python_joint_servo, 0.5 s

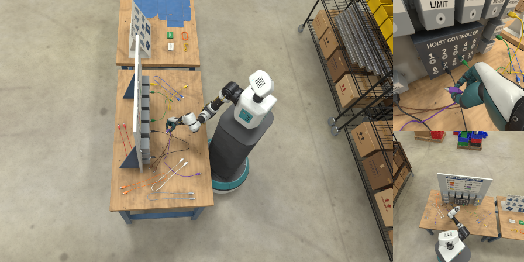R joints 4 15 125 -23 -107 99, 399 -386 170, 48 0 -88, -13 -99 -8, 4, tips 15 32 124, 16 57 125, 7 45 63, -10 42 56, -22 42 51. Torso joints 359. Base. Camera 1114 195 1968, -42 -21 -88, -64 76 12
arm.servo_j([0.075, 0.266, 2.184, -0.401, -1.861, 1.729])
arm.gripper.move(0.004)
arm.move_thumb(0.015, 0.032, 0.124)
arm.move_index(0.016, 0.057, 0.125)
arm.move_middle(0.007, 0.045, 0.063)
arm.move_ring(-0.010, 0.042, 0.056)
arm.move_little(-0.022, 0.042, 0.051)
torso.move(0.359)
base.move(0.000, 0.000, 0.000)

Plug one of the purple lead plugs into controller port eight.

arm.servo_j([-0.029, 0.214, 1.979, -0.695, -1.786, 2.232])
arm.gripper.move(0.000)
arm.move_thumb(0.017, 0.047, 0.120)
arm.move_index(0.019, 0.043, 0.120)
arm.move_ring(-0.010, 0.042, 0.057)
arm.move_little(-0.021, 0.041, 0.052)
